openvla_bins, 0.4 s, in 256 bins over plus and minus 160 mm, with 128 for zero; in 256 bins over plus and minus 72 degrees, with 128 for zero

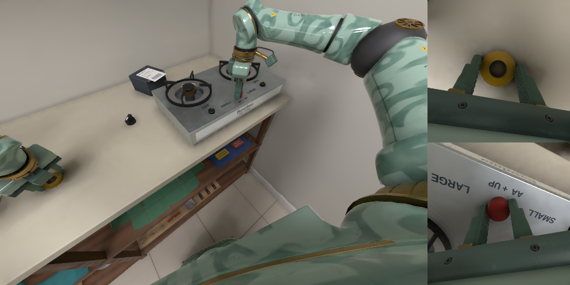R 94 -189 540, 0 60 80, -29 76 -58, 29. L -479 105 414, -37 43 82, 37 -74 56, 49. Base. Camera 411, 0 -60 -80

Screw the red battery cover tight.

129 129 128 128 128 129 102 128 128 128 128 128 128 83 128 128 128
